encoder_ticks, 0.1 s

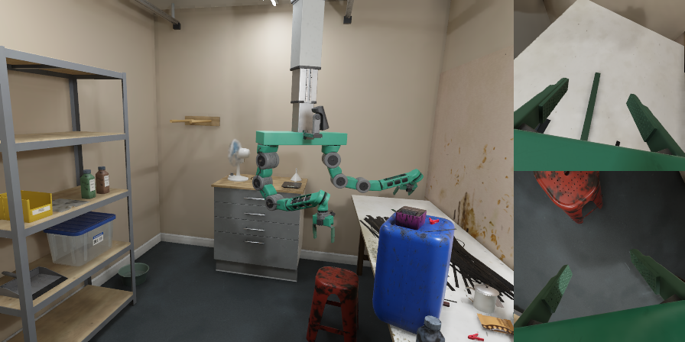R joints -27 -15 48 78 132 138 -146, 401 -11 43, 2 10 -99, 85 53 7, 104. L joints 72 24 42 41 87 129 32, 24 855 178, -68 21 -70, 29 96 0, 104. Torso joints 257. Base. Camera 1933 -898 742, -94 29 -18, 29 96 3
1742,1879,2599,2939,3554,3620,387,104,2864,2321,2530,2515,3033,3521,2407,104,257,0,0,2048

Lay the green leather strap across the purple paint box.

1742,1879,2599,2939,3554,3619,387,104,2882,2317,2468,2527,3093,3443,2484,65,257,0,0,2048
